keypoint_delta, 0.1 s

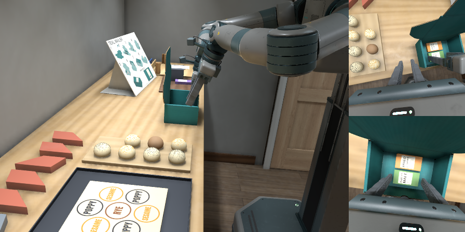R 87 451 1232, -21 98 2, 8 0 100, 104. L 77 351 1036, -32 93 20, 12 -17 98, 28. Base. Camera 489, 2 37 93, 100 -5 0

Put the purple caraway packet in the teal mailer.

R500433505501500500501500500 L500500500 B500500500
